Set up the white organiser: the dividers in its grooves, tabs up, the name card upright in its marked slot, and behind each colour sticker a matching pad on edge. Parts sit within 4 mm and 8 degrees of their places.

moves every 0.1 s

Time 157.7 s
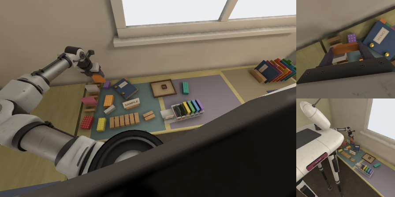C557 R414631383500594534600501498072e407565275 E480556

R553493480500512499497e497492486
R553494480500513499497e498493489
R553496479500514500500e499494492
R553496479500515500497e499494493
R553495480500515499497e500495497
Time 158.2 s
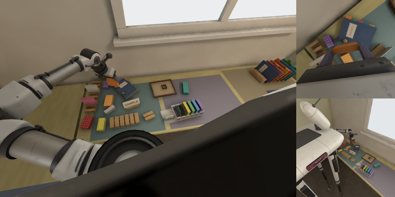C557 R442629372508594533596501473072e406561269 E480556

R553495480500516499497e501496501
R553496479500516499497e501497502
R553496479500516500497e502497506
R553495479499516500500e503497510
R552495479499517500500e504498513
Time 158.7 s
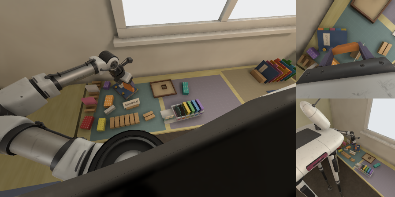C557 R470627361518594529585500447072e407559272 E480556

R552496479500517499500e505497514
R552496479500516499497
R552495479500516500497
R552495479500516500500
R552496479500516499500e512497527
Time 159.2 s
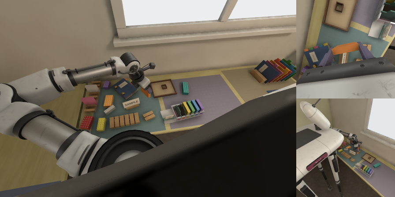C557 R495625351525594523567501426072e411558282 E480556

R552496479500515499500e515495530
R552495478500515500500e518495533
R552496478500515500500e521497535
R551496479499514500500e525497537
R551496479499513499500e528497537
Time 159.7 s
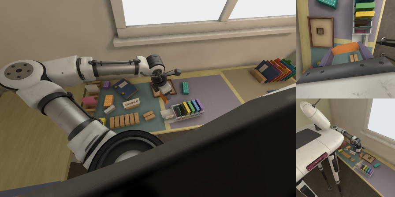C557 R525622339530594514543500410072e421555300 E480556

R551498479500512499500e531497537
R551501479500511500500e535497538
R547506481500510500500e538500536
R540510484500508500500
R526512489
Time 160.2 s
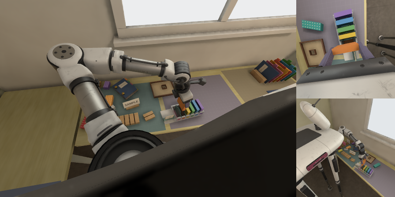C557 R549625329533594509526500404072e440555318 E480556

R513512494500502499500
R504509498
hold
R500501500
hold
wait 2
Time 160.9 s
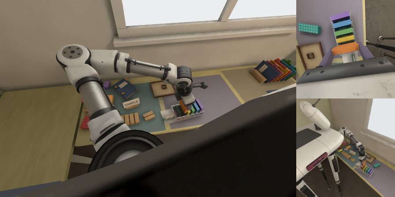C557 R551629328533594509525500403072e443557321 E480556

R498507500
R498515501
R498523500e503510503
R499527500e503510504
R500528499
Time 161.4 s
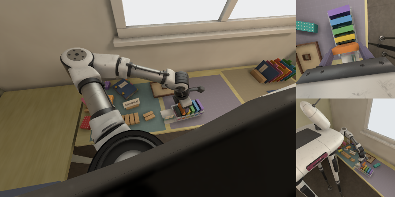C557 R551636329533594508526500403072e444561322 E480556

R500526500
R500521500
R500516500
R500511500
R500507500
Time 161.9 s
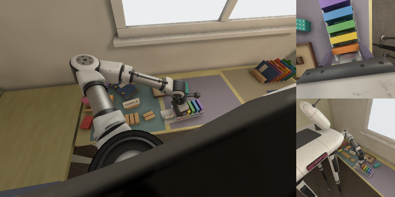C557 R551647329534594509525500403072e445568324 E480556

R500503500
hold
hold
R500500500500500500500
hold
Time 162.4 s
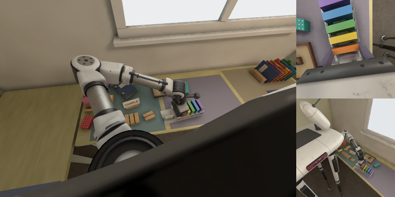C557 R551648329533594509525500403072e445568324 E480556

hold
hold
hold
R500500500500500500516
hold
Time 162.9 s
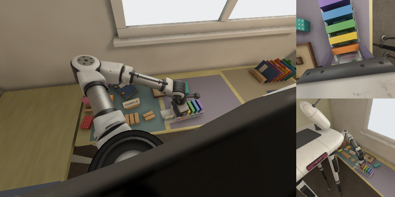C557 R551648328533594509525500403072e445568324 E480556

hold
hold
hold
hold
R500496500
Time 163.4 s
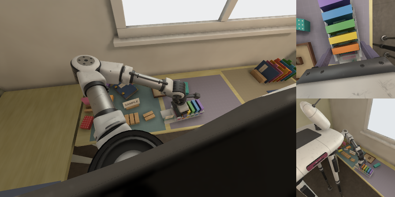C557 R551648328533594509525500403088e445568324 E480556

R500489501
R497482501500499500500
R494478501
R483478502499497501500
R466482505499494502500e472481475
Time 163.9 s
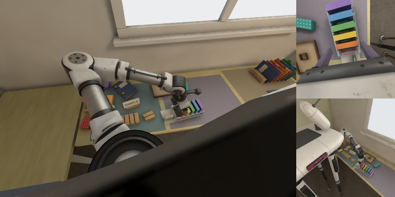C557 R549640329533594509527500404088e441563321 E480556

R453487506499490502500e463482465
R447492506499488503500e461486460
R446495507499487503500e464489458
R446497507498487503500e468490457
R445498507498486504500
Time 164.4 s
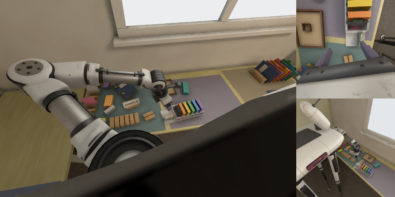C557 R523635332527595513545500411088e422556300 E480556

R445499506498485504500
R445498507498484504500e479491457
R446498507497483503500e483490458
R446498507497483503500e487491461
R445499506497483504500e490492464
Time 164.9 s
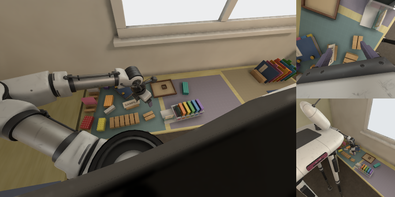C557 R494634335517597515569499427088e411551277 E480556

R445499506497483504500e492493467
R445499506496482503500e494494470
R445498506496482503500e496494473
R445498506496483503500e497495476
R446498506496483502500e498496480
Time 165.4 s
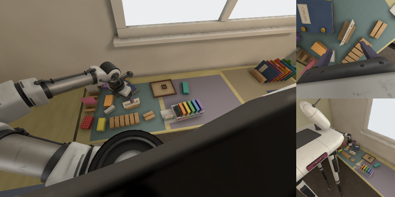C557 R465633338507599513588500453088e408548262 E480556

R445498506496483502500e499497484
R446498505496484502500e499498487
R446499505496484502500e499500490
R446499505496484501500e499501494
R446499506496485501500e499502497
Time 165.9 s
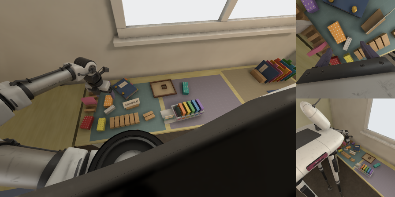C557 R433632341501600506599499484088e407548255 E480556

R446500506497487501500e499503500
R447503505497488501500e498507502
R450506505497489501500e498508505
R455511505498490500500e497512506
R466513504499493500500e497513506
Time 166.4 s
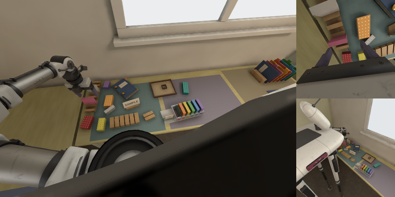C557 R408633344500600501600500504088e406552257 E480556

R481513502499497501500e498510505
R493511501499499501500e499506503
R498506501e500502502
R499503500
hold
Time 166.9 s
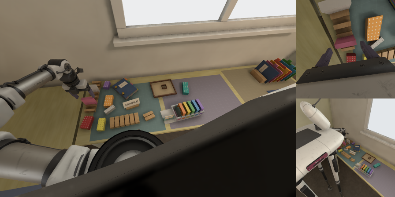C557 R401638345500600500600500509088e405555259 E480556

hold
hold
R500506500
R500513501
R500518501500501500500
R500518500
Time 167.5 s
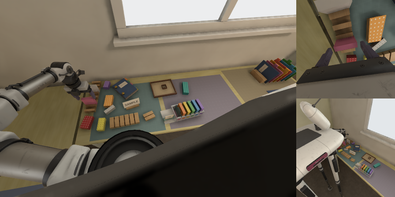C557 R401643345500600500600500509088e405558259 E480556

R500514500
R501510500
R500505500
hold
hold
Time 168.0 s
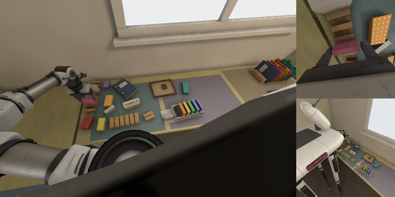C557 R401647345500600500600500508088e404561260 E480556

R500500500500500500497
R500500500500500500497
hold
R500500500500500500497
R500500500500500500497
hold
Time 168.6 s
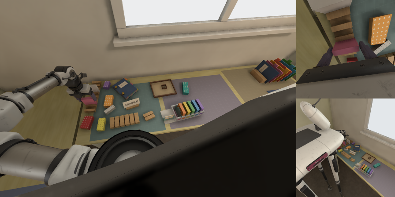C557 R401647345500600500600500508082e404561260 E480556

R500500500500500500497
hold
R500500500500500500497
hold
R500500500500500500497
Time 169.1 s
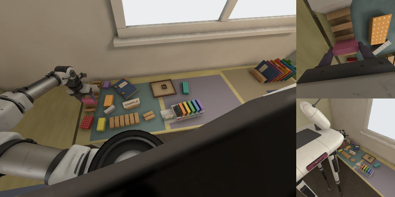C557 R401647345500600500600500508076e404561260 E480556

hold
R500500500500500500497
hold
R500500500500500500497
R500500500500500500497
R500500500500500500497
R500500500500500500497
R500500500500500500497
R500500500500500500497
R500500500500500500497
R500495500500500500497e501494500
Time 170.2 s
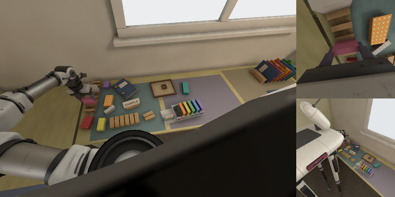C557 R401647345500600500600500508072e404561260 E480556

R500487500500500500497e502489499
R501476500500500500497e502486495
R503466500500500500497e503483494
R513464498500502500497e504479493
R531470496500506500497e505479493
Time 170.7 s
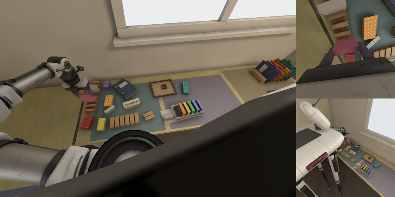C557 R405633344500600500600500506072e406553258 E480556

R546478494500510500497e505481494
R553486493500512499500e502493496
R556491493500514499500e498505498
R556494493500515499500e499505503
R557495493500516500500e501498508
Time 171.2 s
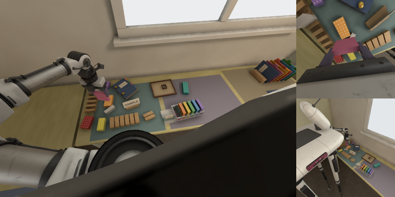C557 R433627341500600500598500482072e407550256 E480556

R557496492500517500500e503495513
R557496493500518499500e504495517
R556497493500518499500e505496521
R556497493500518499500e506496525
R557497492500519500500e506500529
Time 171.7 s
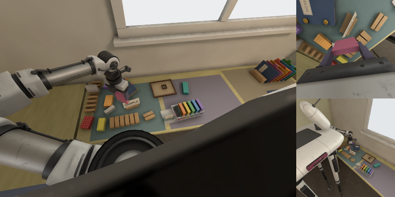C557 R463625337500600500587500451072e409547266 E480556

R557497492500519500500e504515534
R556496493500519500500e507516538
R556496493499519499500e513508542
R556497492499519499500e520498544
R557497493500518499500
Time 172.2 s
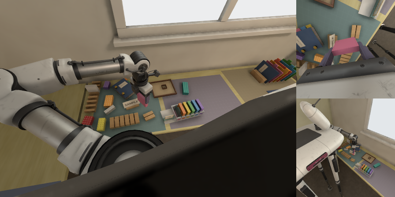C557 R493624333500600500565500424072e415550286 E480556

R556497493500518500497
R556497493500517500497
R556497492500517499497e537498545
R556498492500516499497e542497543
R556500493500514500497e546498542
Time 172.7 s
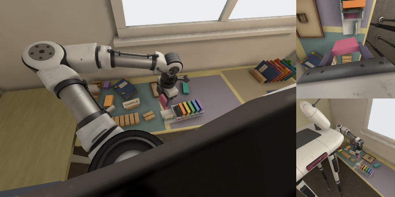C557 R520623329500600500541500409072e433550311 E480556

R554504494500512500497e548502539
R550508494500511500497e546506534
R538512494500508499497e536507524
R522514497500504499497
R508511499500501499497
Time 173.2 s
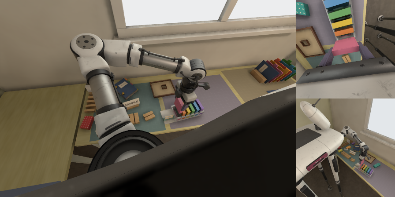C557 R543628326500600500526500403072e454552326 E480556

R502506500500500500497
R500502500501500500497
R500501500500500500497
hold
R500500500500500500497
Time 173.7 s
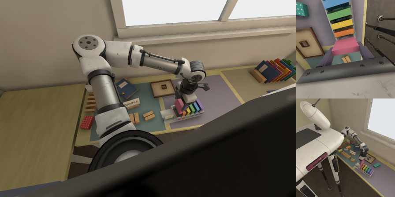C557 R543629326500600500526500403072e455553327 E480556

R500500500500500500497
R500504500
R499511500
R500519499
R500525499
R500528499e504513505
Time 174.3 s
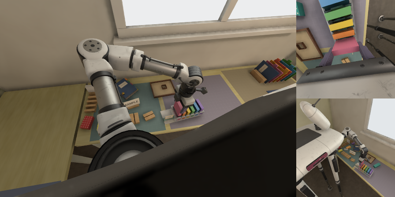C557 R543636326500600500526500403072e456557328 E480556

R500528500e503510504
R500524500
R500519500
R500513500
R500509500
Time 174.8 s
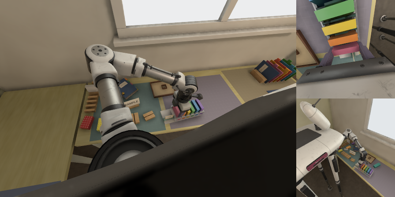C557 R543648326500600500526500403072e457563330 E480556

R500505500501500500497
hold
hold
hold
hold
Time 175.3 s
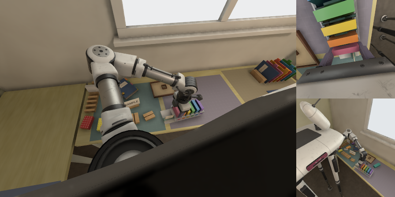C557 R543648326500600500526500403072e458563331 E480556

hold
hold
R500500500
hold
hold
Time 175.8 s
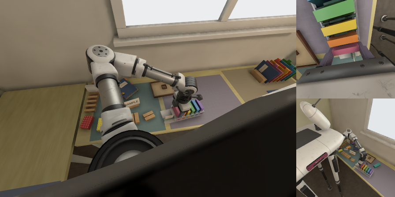C557 R543648326500600500526500403072e458563330 E480556

hold
R500500500500500500516
hold
hold
hold
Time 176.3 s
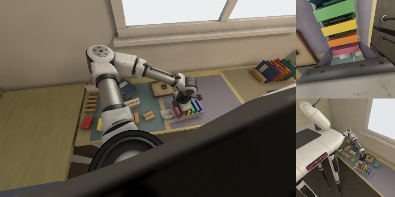C557 R543648326500600500526500403087e458563330 E480556

hold
hold
hold
R500495500
R499487500
